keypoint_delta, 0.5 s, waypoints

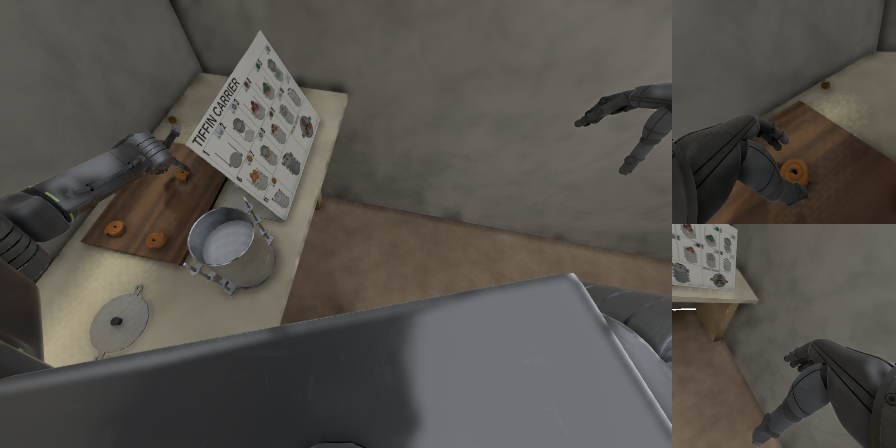R 411 281 283, 0 100 0, -17 0 98, 81, tips 13 -11 103, 18 89 104, 3 90 105, -11 90 102, -24 88 86. L -459 555 474, 13 93 34, 94 0 -35, 56, tips 13 -5 105, 20 -74 105, 5 -74 105, -8 -33 55, -18 -33 50. Base. Camera 617, 0 89 46, 100 0 0

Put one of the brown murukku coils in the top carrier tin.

R500500500 L500503500505500498496500501t500504500i498495501m499511497r500500500l500500500 B500500500
